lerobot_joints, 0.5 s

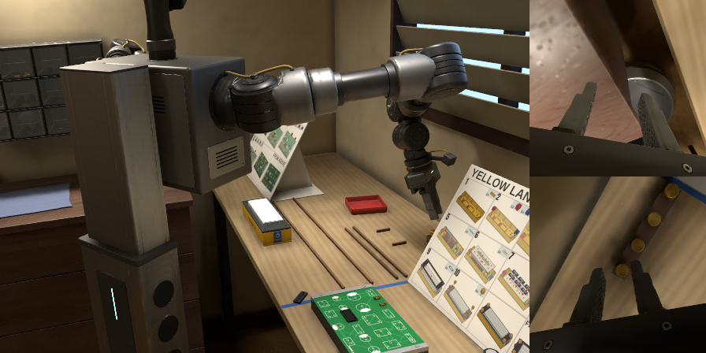R joints 103 51 -128 104 -75 -13 46, 480 -487 858, 4 -34 -94, -99 -12 0, 29. L joints 102 48 -118 137 -71 -8 8, 369 303 881, 0 0 -100, 21 -98 0, 47. Torso joints 715. Base. Camera -785 -954 1415, 74 60 -32, 61 -79 -6
{"right_j1.pos": 103.0, "right_j2.pos": 50.7, "right_j3.pos": -127.8, "right_j4.pos": 104.0, "right_j5.pos": -75.2, "right_j6.pos": -12.9, "right_j7.pos": 45.5, "right_grip.pos": 26, "left_j1.pos": 102.2, "left_j2.pos": 47.6, "left_j3.pos": -117.8, "left_j4.pos": 136.6, "left_j5.pos": -71.1, "left_j6.pos": -7.7, "left_j7.pos": 7.7, "left_grip.pos": 43, "t1.pos": 715.4, "forward.pos": 0.0, "left.pos": 0.0, "turn_left.pos": 0.0}

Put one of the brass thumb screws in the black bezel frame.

{"right_j1.pos": 97.8, "right_j2.pos": 50.0, "right_j3.pos": -128.1, "right_j4.pos": 101.6, "right_j5.pos": -71.5, "right_j6.pos": -15.8, "right_j7.pos": 44.7, "right_grip.pos": 26, "left_j1.pos": 102.2, "left_j2.pos": 47.6, "left_j3.pos": -117.8, "left_j4.pos": 136.6, "left_j5.pos": -71.1, "left_j6.pos": -7.7, "left_j7.pos": 7.7, "left_grip.pos": 43, "t1.pos": 715.4, "forward.pos": 0.1, "left.pos": 0.0, "turn_left.pos": 0.0}
